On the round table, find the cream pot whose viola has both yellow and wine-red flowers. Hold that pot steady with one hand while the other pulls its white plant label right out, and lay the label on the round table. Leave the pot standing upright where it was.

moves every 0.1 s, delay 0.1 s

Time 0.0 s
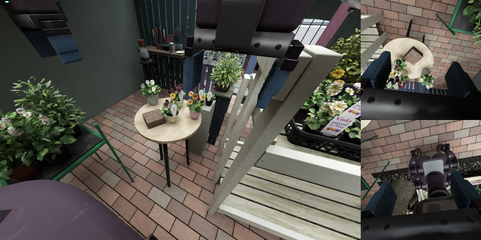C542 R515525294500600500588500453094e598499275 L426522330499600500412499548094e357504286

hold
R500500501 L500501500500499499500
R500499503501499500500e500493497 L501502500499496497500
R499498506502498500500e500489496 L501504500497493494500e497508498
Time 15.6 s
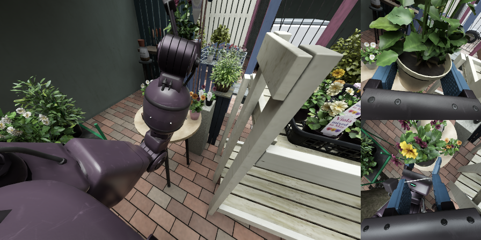C542 R508492348469583546592515536039e584493281 L500525366509514599599490492074e471601313

R500500500
hold
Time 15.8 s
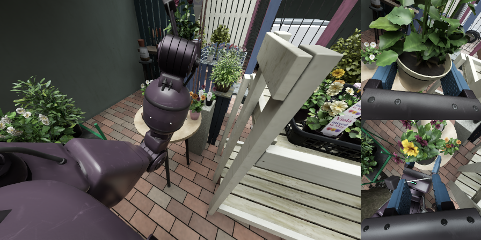C542 R508492347469583546592515536039e585492280 L500525366509514599599490492074e471601313

hold
L499505499
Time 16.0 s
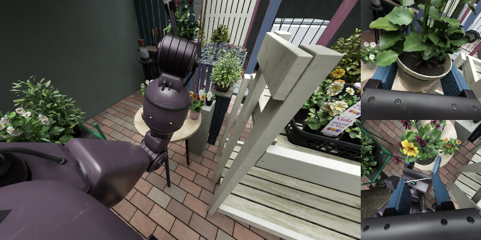C542 R508492348469583546592515536039e585492280 L500525366509514599599490492074e471601313

L498513500
L497523502
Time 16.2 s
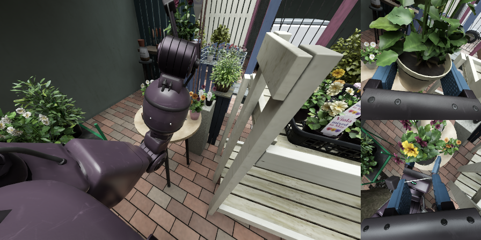C542 R508492348469583546592515536039e585492280 L500527366509514599599490492074e469602311

L496529504
L495539506500499499500e474524474
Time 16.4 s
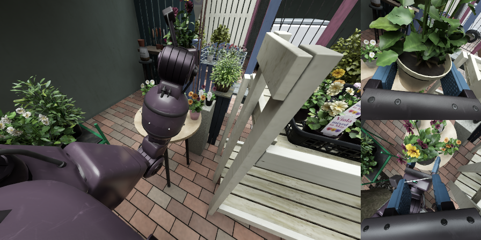C542 R508492348469583546592515536039e585492280 L499533366509514599599490492074e466606307

L495545507500498500500e470525469
L494549508500497500500e469524467
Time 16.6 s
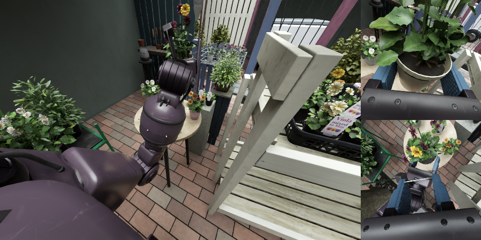C542 R508492348469583546592515536039e585492280 L498539368509514599599489493074e463609305

L494549507e472522466
L494550508500498500500e474519467
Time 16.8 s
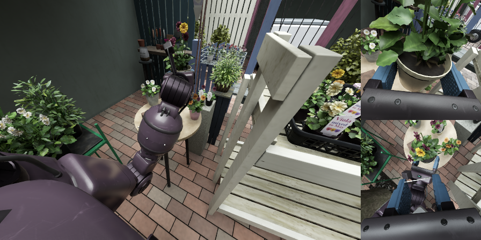C542 R508492348469583546592515536039e585493280 L497549369507514599599489495074e457614298

L494549508500497500500e476516469
L494549508500497500500
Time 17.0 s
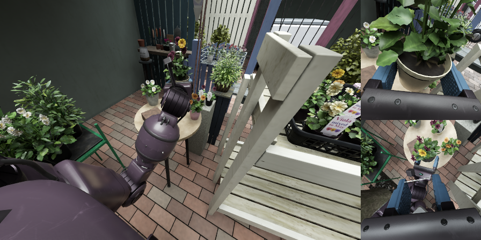C542 R508492348469583546592515536039e585492280 L496562371505514599599490497074e450619288

L493549508500497500500
L493549510500497500500
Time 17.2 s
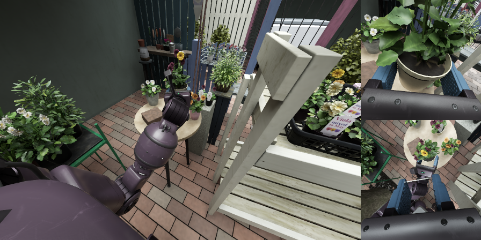C542 R508492348469583546592515536039e585493280 L495569372503514599599490498074e448621286

L493548510500497500500
L493548511500497500500
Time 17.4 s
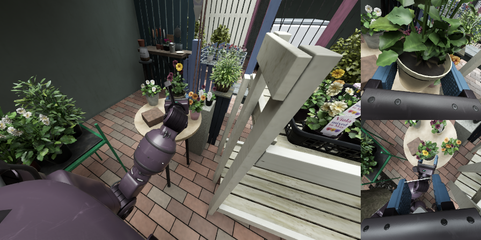C542 R508492348469583546592515536039e585493280 L493579375501514599599489500074e445622280

L493548511500497500500e490504484
L493545512500497500500
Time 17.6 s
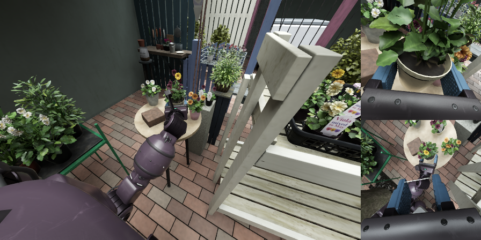C542 R508492348469583546592515536039e585493280 L492591377499514599599489503074e442624274

L493541511500498500500
L493535511500498500500
